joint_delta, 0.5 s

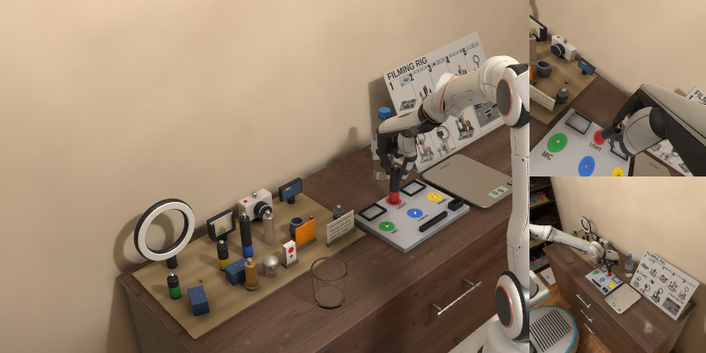R joints 34 17 105 30 38 -73, 616 -264 914, 0 0 -100, 100 1 0, 9, tips 19 45 177, 24 86 178, 10 63 99, -14 59 88, -31 58 79. Torso joints 442. Base. Camera -320 829 1862, 67 -49 -55, -62 -78 -7

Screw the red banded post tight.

R500500500499500502507t496497499i505503500m500500500r500500500l501500500 B500500500
